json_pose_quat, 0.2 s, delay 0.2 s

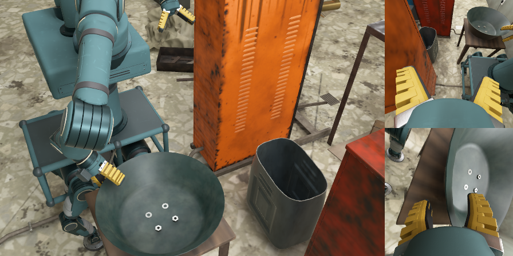R -36 -331 543, 45 -39 -80, 45 -67 59, 62. L 396 79 760, -2 -76 -65, -100 6 -3, 87. Camera -170 -1120 1490, 34 64 -69, 89 -46 0
{"right": {"position": [-0.036, -0.331, 0.543], "rotation": [0.272, 0.899, 0.301, 0.162], "gripper": 0.062}, "left": {"position": [0.396, 0.079, 0.760], "rotation": [0.296, 0.617, -0.665, 0.300], "gripper": 0.087}}

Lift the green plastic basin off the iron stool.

{"right": {"position": [-0.024, -0.345, 0.512], "rotation": [0.271, 0.900, 0.301, 0.160], "gripper": 0.061}}
